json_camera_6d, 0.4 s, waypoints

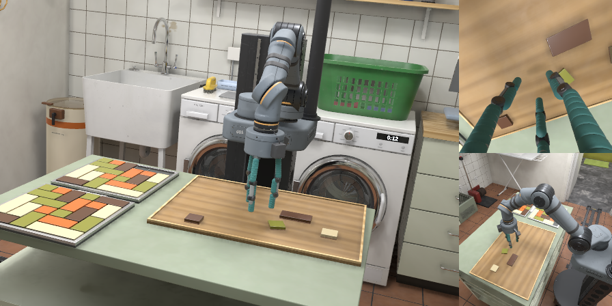R 75 132 1448, -9 96 28, 99 7 7, 61. Camera 573, 9 -96 -27
{"arm": {"position": [0.075, 0.132, 1.448], "rotation": [-0.049, -0.286, 0.957, 0.995, 0.073, 0.073], "gripper": 0.061}}

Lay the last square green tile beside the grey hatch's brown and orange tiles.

{"arm": {"position": [0.122, 0.160, 1.412], "rotation": [-0.090, -0.282, 0.955, 0.992, 0.062, 0.112], "gripper": 0.061}}
